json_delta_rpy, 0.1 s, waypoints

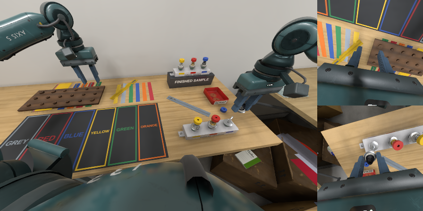R 427 -189 121, -1 -2 -100, -40 92 -1, 33. L 417 404 142, 0 -1 -100, -42 91 -1, 43. Base. Head 15 45. Camera 108 21 383, 68 18 -71, 26 -97 0

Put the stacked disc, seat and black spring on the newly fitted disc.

{"right": {"position": {"x": -8.6, "y": 9.0, "z": -8.0}, "rotation": {"roll": 0.3, "pitch": 0.0, "yaw": 0.1}, "grip": 0.00}, "left": {"position": {"x": -0.2, "y": -0.4, "z": 0.5}}, "base": {"forward": 0.5, "left": 0.1, "turn_left": 0.0}, "head": {"pan": -0.4, "tilt": -0.2}}
